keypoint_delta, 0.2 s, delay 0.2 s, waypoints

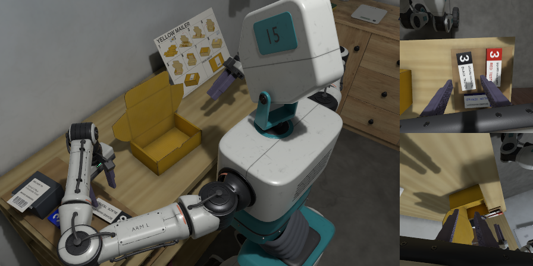R 55 858 1088, -65 63 -43, 32 -29 -90, 40. L -299 885 624, 1 100 -1, -51 -1 -86, 72. Base. Camera 1025, 0 70 71, 100 0 0

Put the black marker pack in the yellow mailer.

R500500499500501499500502499 L499530499499500500500501499 B500500500
